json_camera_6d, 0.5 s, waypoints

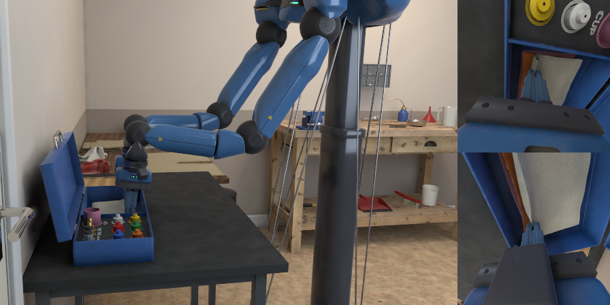R -325 136 1506, -15 98 14, -96 -11 -26, 2. L -283 167 1336, -15 98 15, -96 -11 -26, 2. Base. Camera 455, 3 -98 -18
{"right": {"position": [-0.325, 0.136, 1.506], "rotation": [0.237, 0.177, -0.955, -0.960, -0.109, -0.259], "gripper": 0.002}, "left": {"position": [-0.283, 0.167, 1.336], "rotation": [0.238, 0.186, -0.953, -0.960, -0.106, -0.260], "gripper": 0.002}, "base": [0.000, 0.000, 0.000]}

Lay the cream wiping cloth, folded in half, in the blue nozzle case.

{"right": {"position": [-0.316, 0.146, 1.510], "rotation": [0.237, 0.182, -0.954, -0.966, -0.064, -0.252], "gripper": 0.000}, "left": {"position": [-0.274, 0.178, 1.340], "rotation": [0.238, 0.183, -0.954, -0.965, -0.064, -0.253], "gripper": 0.000}, "base": [0.000, 0.000, 0.000]}
